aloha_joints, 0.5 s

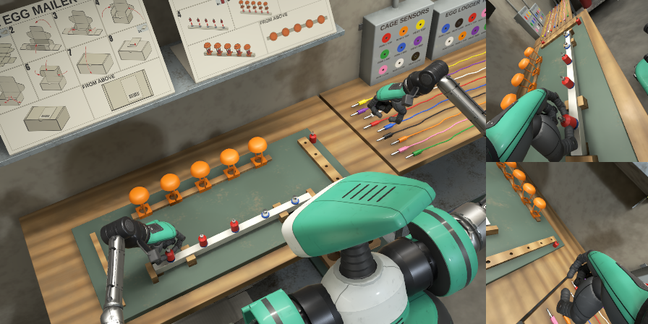R joints 116 84 -71 99 102 -80 -8, 531 -397 183, 1 1 -100, 90 43 1, 10, tips 17 30 106, 18 65 108, 6 44 74, -10 40 66, -21 39 60. L joints 138 80 -114 104 124 -70 -52, 506 304 67, 1 2 -100, -33 94 1, 8, tips 18 -30 107, 19 -62 108, 7 -45 63, -10 -43 55, -22 -42 51. Torso joints 111. Base. Camera -424 447 1306, 65 -27 -71, -46 -88 -9
[2.408, 1.400, -1.985, 1.810, 2.157, -1.224, -0.911, 0.09, 0.018, -0.030, 0.107, 0.019, -0.062, 0.108, 0.007, -0.045, 0.063, -0.010, -0.043, 0.055, -0.022, -0.042, 0.051, 2.033, 1.473, -1.234, 1.728, 1.773, -1.392, -0.143, 0.10, 0.017, 0.030, 0.106, 0.018, 0.065, 0.108, 0.006, 0.044, 0.074, -0.010, 0.040, 0.066, -0.021, 0.039, 0.060, 0.111, 0.000, 0.000, 0.000]

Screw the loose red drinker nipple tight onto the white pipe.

[2.278, 0.988, -1.970, 1.402, 2.368, -1.816, -1.975, 0.00, 0.018, -0.042, 0.101, 0.021, -0.048, 0.101, 0.007, -0.045, 0.063, -0.010, -0.043, 0.055, -0.021, -0.042, 0.051, 2.037, 1.471, -1.231, 1.727, 1.773, -1.397, -0.141, 0.10, 0.017, 0.030, 0.106, 0.018, 0.064, 0.108, 0.006, 0.044, 0.074, -0.010, 0.040, 0.065, -0.021, 0.039, 0.060, 0.109, 0.000, 0.000, 0.001]
